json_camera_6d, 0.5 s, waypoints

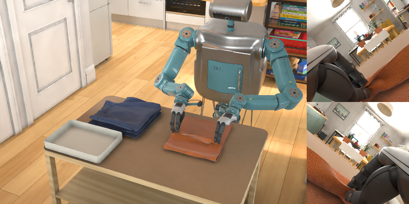R 105 131 1825, -15 99 -7, -36 -12 -93, 2, tips 15 30 124, 21 45 124, 4 48 125. L 285 171 1751, -31 95 0, 35 12 93, 1, tips 15 -32 124, 21 -48 125, 5 -48 126. Base. Camera 1829, 0 -88 -47
{"right": {"position": [0.105, 0.131, 1.825], "rotation": [0.922, 0.112, -0.371, -0.359, -0.118, -0.926], "gripper": 0.002, "thumb": [0.015, 0.030, 0.124], "index": [0.021, 0.045, 0.124], "middle": [0.004, 0.048, 0.125]}, "left": {"position": [0.285, 0.171, 1.751], "rotation": [-0.883, -0.285, 0.373, 0.355, 0.116, 0.928], "gripper": 0.001, "thumb": [0.015, -0.032, 0.124], "index": [0.021, -0.048, 0.125], "middle": [0.005, -0.048, 0.126]}, "base": [0.000, 0.000, 0.000]}

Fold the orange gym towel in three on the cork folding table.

{"right": {"position": [0.106, 0.132, 1.828], "rotation": [0.922, 0.116, -0.369, -0.356, -0.120, -0.927], "gripper": 0.000, "thumb": [0.016, 0.044, 0.120], "index": [0.020, 0.039, 0.121], "middle": [0.005, 0.043, 0.123]}, "left": {"position": [0.285, 0.172, 1.753], "rotation": [-0.883, -0.281, 0.376, 0.356, 0.122, 0.927], "gripper": 0.000, "thumb": [0.017, -0.047, 0.120], "index": [0.020, -0.039, 0.121], "middle": [0.005, -0.041, 0.123]}, "base": [0.000, 0.000, 0.000]}
